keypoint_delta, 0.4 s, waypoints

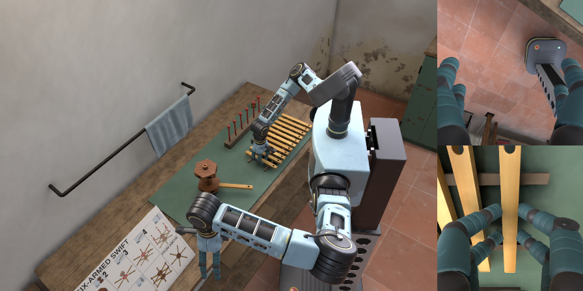R 61 1367 1159, 0 100 0, -64 0 -77, 12, tips 19 -14 130, 19 14 131, -19 14 131, -19 -15 130. L -115 921 447, 0 100 0, 17 0 99, 112, tips 19 66 131, 19 -66 131, -19 -66 131, -19 66 131. Base. Camera 1404, -8 73 68, 99 11 0

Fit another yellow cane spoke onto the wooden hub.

R478472494490501493512501508t500516492i500475486m500474486r500525487 L500500500 B500500500
